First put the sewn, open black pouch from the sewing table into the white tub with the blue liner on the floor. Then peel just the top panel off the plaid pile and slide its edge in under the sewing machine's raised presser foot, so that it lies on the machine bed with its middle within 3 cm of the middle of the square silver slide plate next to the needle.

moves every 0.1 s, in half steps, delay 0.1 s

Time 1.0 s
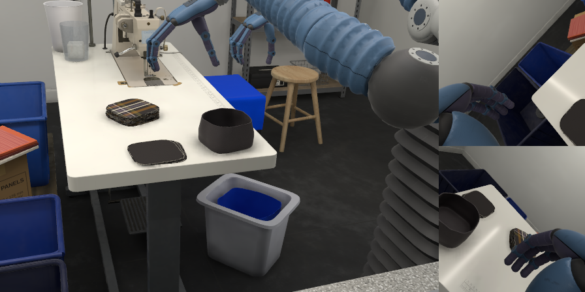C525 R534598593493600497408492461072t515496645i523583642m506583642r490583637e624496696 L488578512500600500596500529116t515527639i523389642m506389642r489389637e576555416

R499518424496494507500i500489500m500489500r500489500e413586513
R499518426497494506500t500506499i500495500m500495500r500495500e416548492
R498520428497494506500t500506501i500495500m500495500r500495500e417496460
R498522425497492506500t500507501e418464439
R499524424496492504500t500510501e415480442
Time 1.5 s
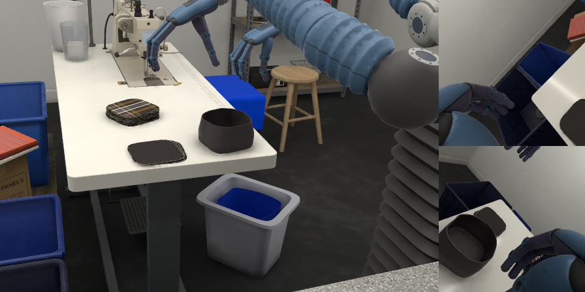C525 R532605574488599494411487456053t515504643i523571642m506572642r490573637e602501690 L489577512500600500596500529116t515527639i523389642m506389642r489389637e576555416

R499528424496492504500t500502501i500498500m500499500e411508449
R497524438496494504500t499500500i500500499e426520463
R499516459497496503500t500502500i500501500
R502504477497498503500i500498499m500499499
R504498490t500513502i499493499m500496499
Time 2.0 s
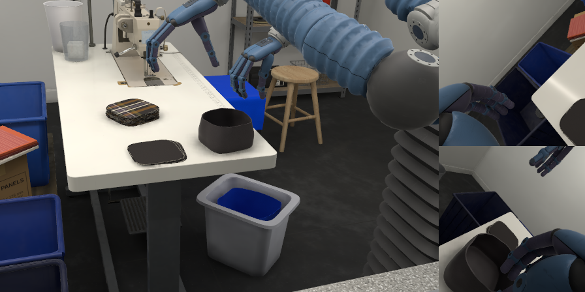C525 R531610560486599492414483452047t515509644i523571642m506571642r490572637e588502681 L488578512500600500596500529116t515527639i523389642m506389642r489389637e576555416

Rt500501500i500500501m500501500 L504496498
Rt500499500i500503501
Rt500496499m500502501
hold
hold
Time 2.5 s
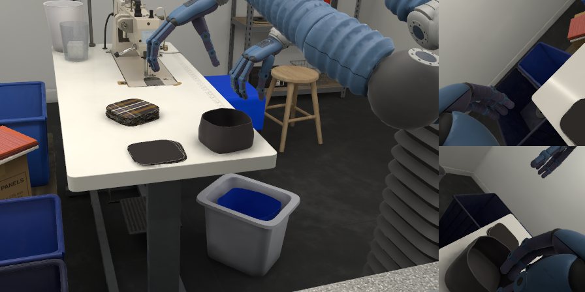C525 R531610559485598491414483452044t515512644i523571642m506571642r490572637e587503680 L489578512500600500596500529116t515527639i523389642m506389642r489389637e576555416

R503494500
R504492501
hold
hold
hold
R500506497t500501500i500498500m500498500r500498500
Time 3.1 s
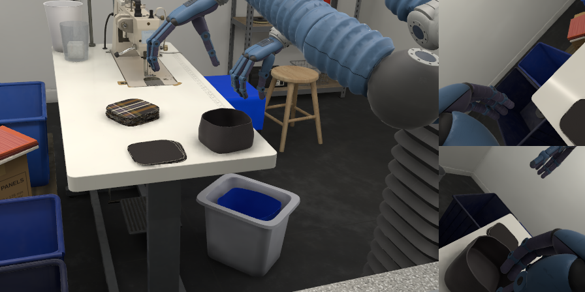C525 R532610560485598491414483452044t515512644i523571642m506571642r490572637e587503681 L489578512500600500596500529116t515527639i523389642m506389642r489389637e576555416

R498518496t500504500i500495500m500495500r500495500
R497536494m500495500r500495500
R494550495t500505500i500495500m500495500r500495500
R494558495t500505500i500495500m500495500r500495500
R493556493t500505500i500495500m500495500r500495500
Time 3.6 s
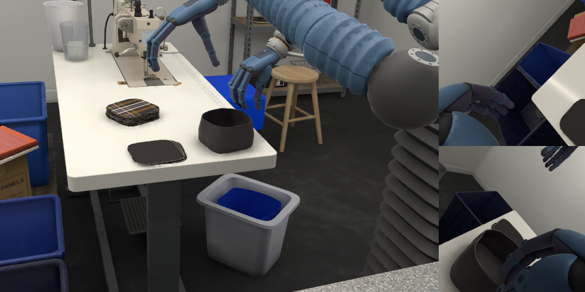C525 R530619559485598491414483452033t515517644i523565642m506564642r490566637e582508680 L489578512500600500596500529116t515527639i523389642m506389642r489389637e576555416

R496542496t500505500i500495500m500495500r500495500
R498526496t500505500i500495500m500495500r500495500
R501510499t500505500i500495500m500495500r500495500
Rt500505500i500495500m500495500r500495500
Rt500505500i500495500m500495500r500495500
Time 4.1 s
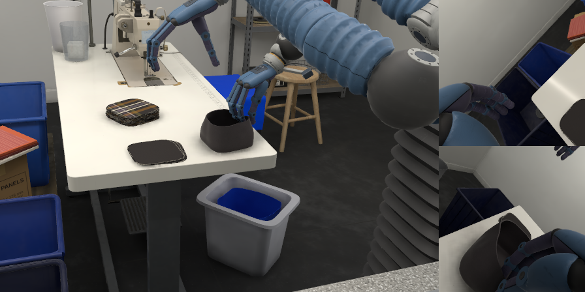C525 R529628558485598491414483452015t515525644i523556642m506556642r490557637e576515678 L489578512500600500596500529116t515527639i523389642m506389642r489389637e576555416

Rt500505500i500495500m500495500r500495500
Rt500504500i500495500m500495500r500495500
R501496499t500504500i500495500m500494500r500495500
Ri500494500m500494500r500495500
Rt500504499i500494499m500494499r500495500
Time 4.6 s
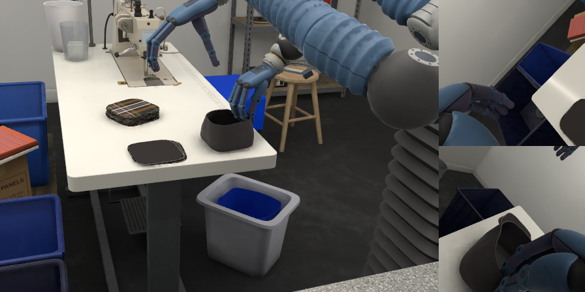C525 R529628558485598491414483452005t515529644i523550643m506548643r490550637e576515678 L489578512500600500596500529116t515527639i523389642m506389642r489389637e576555416

Rt500499500i500493499m500494499r500495500
Rt500501500i499496499m500498499r500495500
Rt500514499i497492496m500496497r500496500
Rt501528498i496487493m500493496
Rt502537494i495482490m499490494
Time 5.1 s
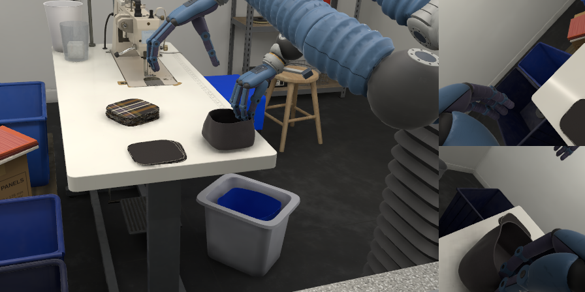C525 R529628558485598491414483452003t515528644i523547643m506545642r490542638e576515678 L489578512500600500596500529116t515527639i523389642m506389642r489389637e576555416

hold
Rt503535494
hold
hold
R503496497
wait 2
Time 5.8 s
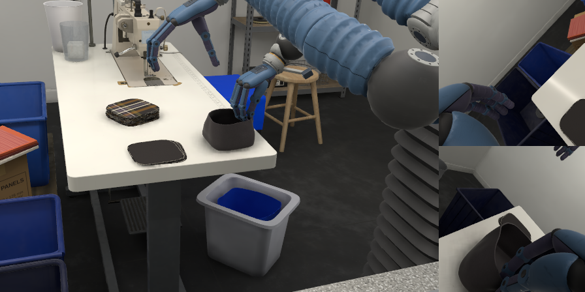C525 R529628558485598491414483452002t513530644i521547643m505545642r490542638e575515678 L489578512500600500596500529116t515527639i523389642m506389642r489389637e576555416

hold
R503484500
R504470501
R510444504e527462503
R514424505
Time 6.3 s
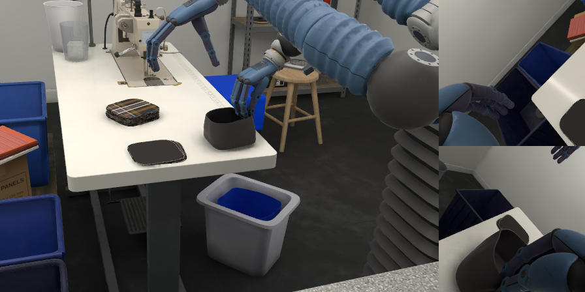C525 R529622558485598491414483452002t513530644i521547643m505545642r490542638e579511679 L488578512500600500596500529116t515527639i523389642m506389642r489389637e576555416

R514412505
R513416504
R510434504
R509458502
R504478501
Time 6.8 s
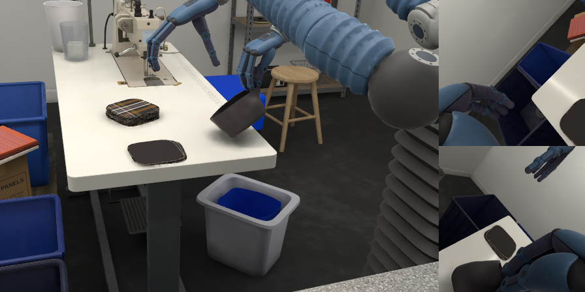C525 R532605560485598491414482452002t513530644i521547643m505545642r490542638e590499681 L489578512500600500596500529116t515527639i523389642m506389642r489389637e576555416

hold
R501496499
hold
hold
hold
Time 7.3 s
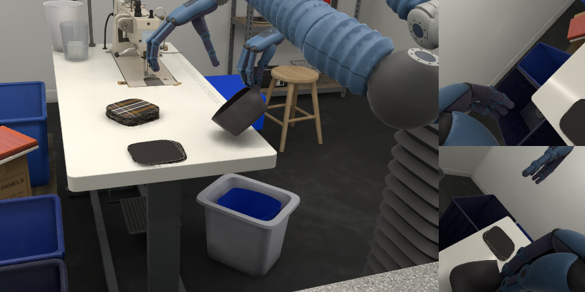C525 R532604560485598491414483452002t513530644i521547643m505545642r490542638e591499681 L489578512500600500596500529116t515527639i523389642m506389642r489389637e576555417

hold
hold
hold
hold
hold
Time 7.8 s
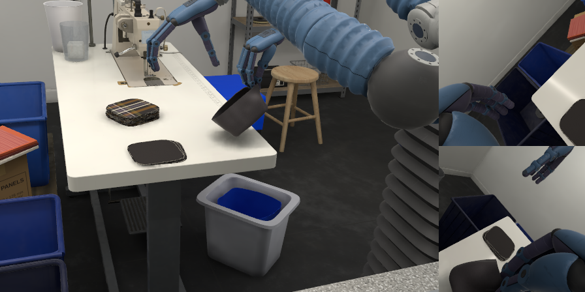C525 R532604560485598491414483452002t513530644i521547643m505545642r490542638e591499681 L489578512500600500596500529116t515527639i523389642m506389642r489389637e576555417

hold
hold
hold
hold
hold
